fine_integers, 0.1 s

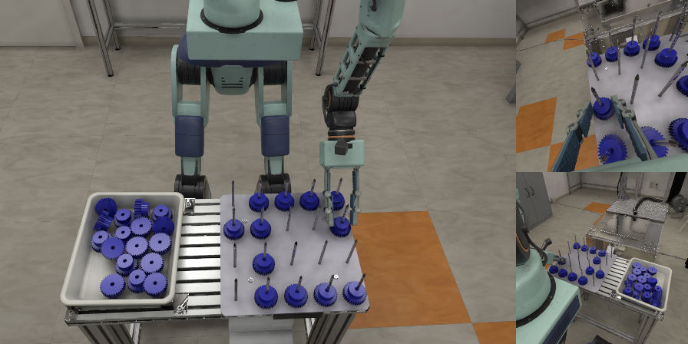R 405 259 45, 71 2 -71, 1 -100 -1, 44. Base. Camera 958 -6 871, -64 6 -76, 5 100 4
40476,25898,4496,-28840,-112,-11979,4355,0,0,0

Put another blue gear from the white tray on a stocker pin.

40476,25899,5895,-28850,-113,-11958,4354,-1,-20,0
